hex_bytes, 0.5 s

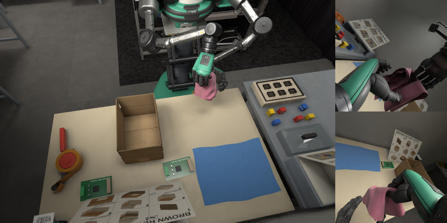R 173 657 541, 12 99 -2, -42 3 -91, 0, tips 14 37 125, 22 50 126, 4 53 128, -13 47 122, -27 49 109. L 217 711 588, -54 -19 -82, -84 21 50, 82, tips 15 2 124, 21 -95 126, 4 -96 125, -13 -96 122, -26 -93 108. Base. Camera 1711, 0 86 51, 100 0 0

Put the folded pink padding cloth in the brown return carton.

800800800800800800FF380080080080080080080080080080080080080080080081A7E99388197FF80624C800800800800800800800800800800800800800800800800800800
